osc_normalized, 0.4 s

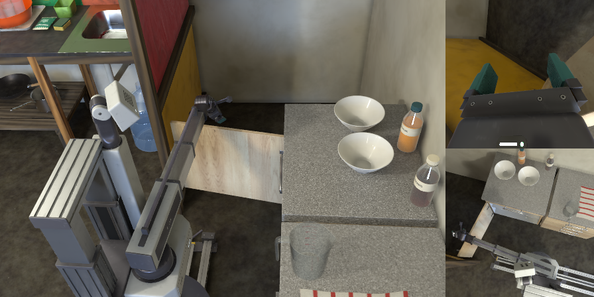R 163 886 636, 21 59 -78, 50 -75 -43, 94. Camera 518 -828 2040, -15 71 -69, 99 12 -9

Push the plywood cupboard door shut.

[-0.303, 0.013, -0.123, -0.315, 0.219, 0.250, -0.99]
